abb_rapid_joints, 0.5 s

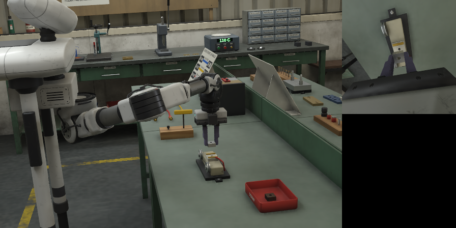R joints 54 109 -87 108 110 -88 143, 705 17 113, -1 0 -100, 100 1 -1, 28. Torso joints 589. Base. Camera 387 -1581 675, 11 96 -27, 99 -12 -5
MoveAbsJ [54.0,109.4,-86.6,107.7,109.9,-87.7,143.0], vmax, fine, tool0;
g_MoveTo 27.7;
Set_torso [588.9];
Set_base [0.0,0.0,0.0];

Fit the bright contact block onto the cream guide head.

MoveAbsJ [54.4,108.9,-87.0,107.6,109.2,-87.4,142.8], vmax, fine, tool0;
g_MoveTo 15.7;
Set_base [-0.2,-0.1,0.0];
